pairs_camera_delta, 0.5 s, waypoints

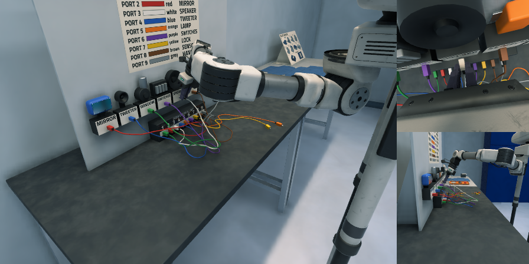R -64 -158 1017, -33 66 67, 62 -38 69, 12. Base. Camera 497, -4 -88 -47

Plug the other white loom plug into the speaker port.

position x=-8 y=-2 z=+7 rotation rx=+0.4 ry=-0.2 rz=+0.3 grip=-12 | base forward=+0 left=+0 turn_left=+0.0
